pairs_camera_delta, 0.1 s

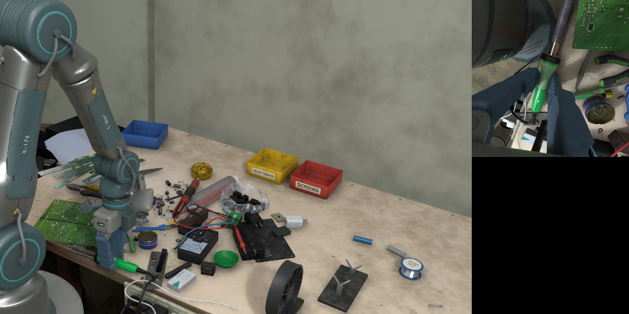R -285 243 1341, -9 92 39, 39 -33 86, 21. Camera 1590, 6 -89 -45

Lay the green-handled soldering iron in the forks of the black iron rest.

position x=+0 y=+0 z=+0 rotation rx=+0.1 ry=+0.0 rz=+0.0 grip=-12
